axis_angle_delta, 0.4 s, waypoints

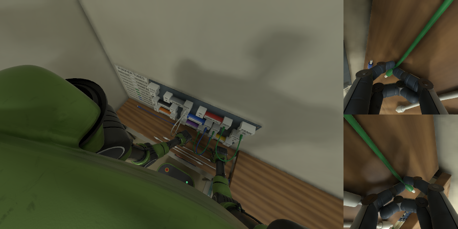R 421 -244 769, 36 -44 -82, 73 -42 54, 0, tips 0 0 138, 12 14 144, -12 -22 98. L 426 142 766, 43 42 -80, -70 -40 -59, 0, tips 0 -8 139, 12 -20 147, -12 18 99. Base. Camera 90 32 1795, 43 24 -87, 49 -87 0

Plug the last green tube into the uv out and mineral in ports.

right position: -0.9 0.1 3.7; rotation: 0.07 1.00 -0.02 0.4; thumb: 0.0 0.5 -0.2; index: 0.0 -2.3 -1.1; middle: 0.0 0.0 0.0
left position: -0.6 -0.1 3.8; rotation: -0.01 0.60 -0.80 0.1; thumb: 0.0 -1.7 -1.1; index: 0.0 3.2 -1.5; middle: 0.0 0.3 -0.1
